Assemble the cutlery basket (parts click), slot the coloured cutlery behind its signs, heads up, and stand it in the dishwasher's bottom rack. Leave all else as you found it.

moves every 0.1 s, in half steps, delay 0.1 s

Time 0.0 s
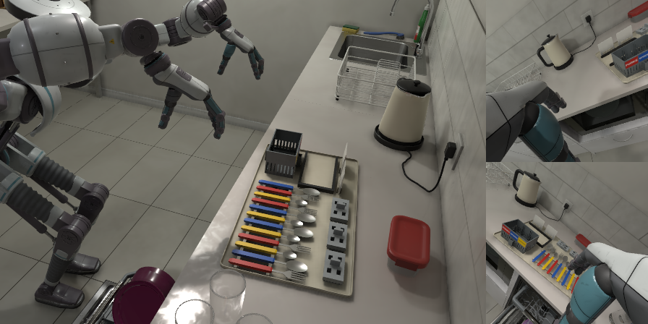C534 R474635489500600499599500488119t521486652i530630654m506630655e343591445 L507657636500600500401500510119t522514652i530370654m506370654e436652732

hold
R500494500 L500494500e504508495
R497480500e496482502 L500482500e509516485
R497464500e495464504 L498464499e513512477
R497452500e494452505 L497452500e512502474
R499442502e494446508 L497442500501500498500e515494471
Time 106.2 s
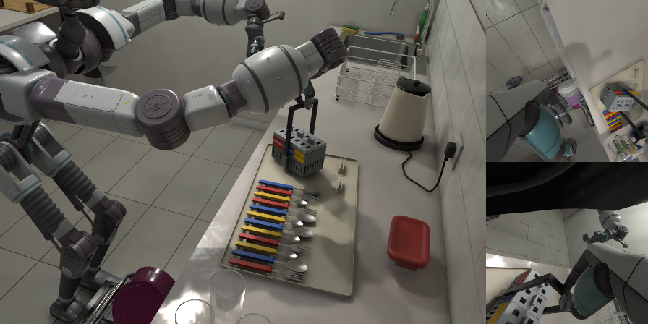C534 R555641544530592523441499581000t521544653i524573654m509556579e459625481 L518639627483500401500400500028t522466653i530418655m506417654e425624733

R504498498498488499500
hold
hold
hold
hold
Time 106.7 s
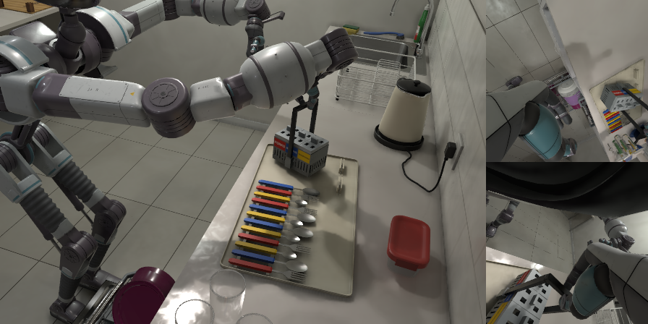C534 R556641544528593526433500574000t521544653i524573654m509556579e461622487 L518639627483500401500400500028t522466653i530418655m506417654e425624733

hold
hold
hold
hold
R500502500500498500500
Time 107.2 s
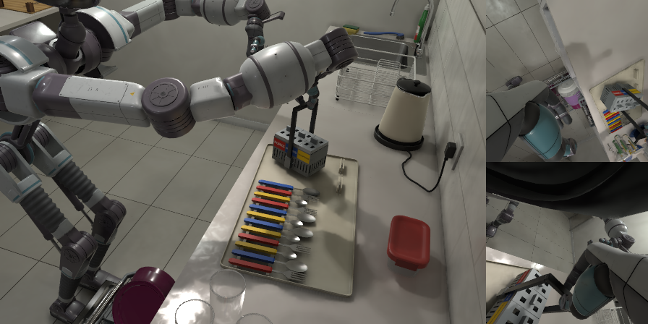C534 R556641544528593525433500574000t521544653i524573654m509556579e461622487 L518639627483500401500400500028t522466653i530418655m506417654e425624733

R502506501500494500500
R503510502500492500500
R503512502498492499500t502510497i501490497
Rt501503499i501497499 L500500500
Rt500499500i500501500
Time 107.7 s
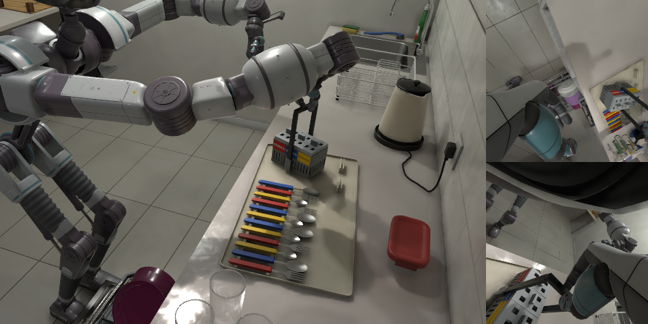C534 R557644544527593527430500571000t521544653i524573654m509556579e462622490 L518639627483500401500400500028t522466653i530418655m506417654e425624733

hold
Ri500501500
Rt500500499
Rt500498500i500503500
Rt500497500i499503500
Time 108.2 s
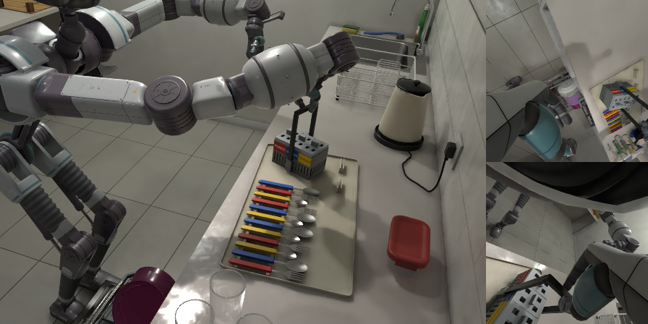C534 R557644544527593526429500571004t521541653i524575654m509556579e462622490 L518639627483500401500400500028t522466653i530418655m506417654e425624733

Rt500498500i499502500
hold
hold
R500492500t500501499
R500480500t500501500m500499514
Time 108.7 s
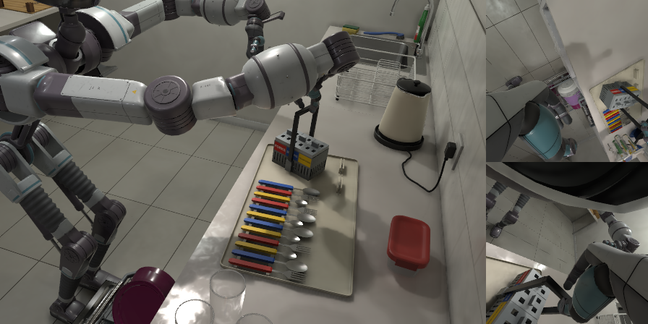C534 R557644544527593526429500571009t521537653i524577654m509556579e462622490 L518639627483500401500400500028t522466653i530418655m506417654e425624733

R500468500i500497500
R500464500t500499500
R499472502t500499500i500496500
R500484500i500496500
R500492500
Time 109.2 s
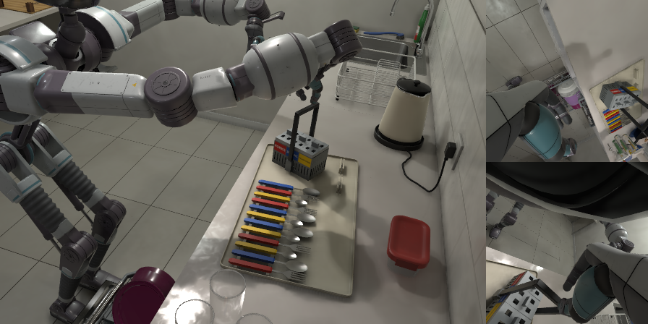C534 R557637544527593526429500571006t521537653i524574655m509555593e463617492 L518639627483500401500400500028t522466653i530418655m506417654e425624733

R502494501i500496500
R502494501i500496500e497486500
R500494500i500496500e497486498
Ri500496500e498490496
R500500500t500502500i500499500
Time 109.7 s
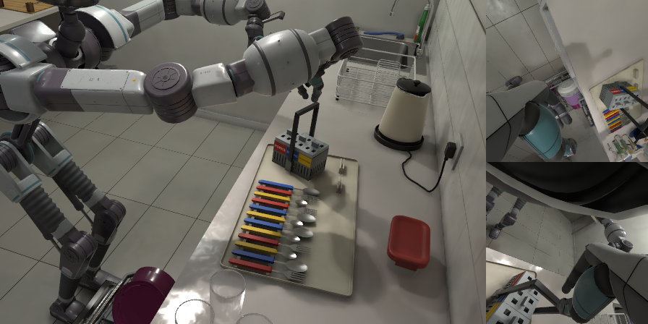C534 R557635544527593526429501571004t521537653i525568655m509555593e462614493 L518639627483500401500400500028t522466653i530418655m506417654e425624733

Rt501507499i501495498m500499498
Rt500503500i500498500m500499500
Rt500504500
Rt500503501m500500501
R498502499t500504500
